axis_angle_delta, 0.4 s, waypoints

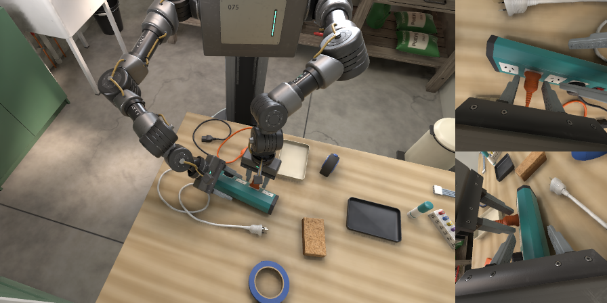R 641 -49 854, 13 77 -63, 86 -40 -32, 66. L 618 28 853, 12 -5 -99, -41 -91 -1, 46. Base. Camera 1014 -47 1667, -53 -3 -85, -4 100 -1

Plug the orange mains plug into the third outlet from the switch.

right position: -0.1 -3.4 5.4; rotation: -0.27 -0.89 -0.36 0.1
left position: -0.6 0.2 5.6
base: 0.0 0.0 0.0
